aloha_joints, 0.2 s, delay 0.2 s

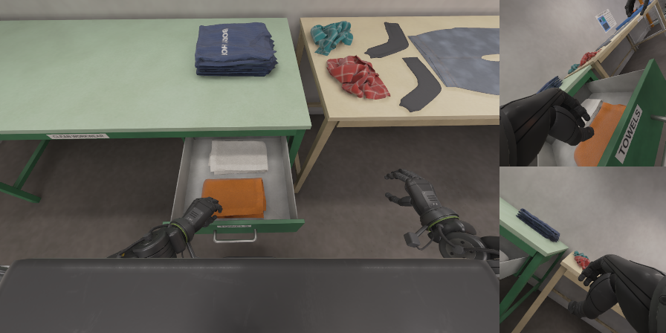R joints 3 104 -73 128 -75 -55 159, 341 -385 868, 56 13 -82, 83 0 56, 36, tips 13 15 104, 18 63 105, 3 63 105, -10 64 102, -23 66 92. L joints -20 53 -44 137 -25 -36 57, 288 99 791, 28 -24 -93, -81 46 -36, 8, tips 13 -27 104, 18 -49 105, 3 -46 105, -10 -50 102, -23 -49 92. Torso joints 713. Base. Head 0 60. Camera 118 -1 1366, 50 0 -87, 0 -100 0
[-0.350, 0.930, -0.773, 2.397, -0.434, -0.635, 0.987, 0.10, 0.013, -0.027, 0.104, 0.018, -0.049, 0.105, 0.003, -0.046, 0.105, -0.010, -0.050, 0.102, -0.023, -0.049, 0.092, 0.046, 1.815, -1.267, 2.234, -1.305, -0.953, 2.772, 0.45, 0.013, 0.015, 0.104, 0.018, 0.063, 0.105, 0.003, 0.063, 0.105, -0.010, 0.064, 0.102, -0.023, 0.066, 0.092, 0.713, 0.000, 0.000, 0.000, 0.000, 1.050]

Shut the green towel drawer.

[-0.787, 0.572, -0.592, 2.290, -1.235, -0.510, 1.348, 0.00, 0.013, -0.034, 0.104, 0.018, -0.042, 0.105, 0.003, -0.042, 0.105, -0.010, -0.043, 0.102, -0.023, -0.044, 0.092, 0.046, 1.815, -1.267, 2.234, -1.305, -0.953, 2.772, 0.45, 0.013, 0.015, 0.104, 0.018, 0.063, 0.105, 0.004, 0.063, 0.105, -0.010, 0.064, 0.102, -0.023, 0.066, 0.092, 0.713, 0.000, 0.000, 0.000, 0.000, 1.049]
